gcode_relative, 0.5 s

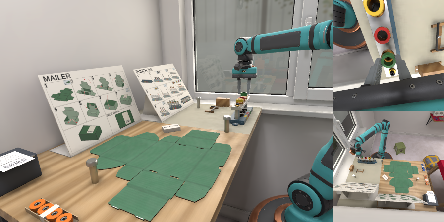R 364 -219 118, 0 0 -100, 100 -5 0, 32. Camera 228 881 331, 46 -85 -27, -89 -46 -7

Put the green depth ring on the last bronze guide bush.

G91 G1 X0.1 Y-0.3 Z-8.3 A0.0 B0.0 C0.0 S0.0
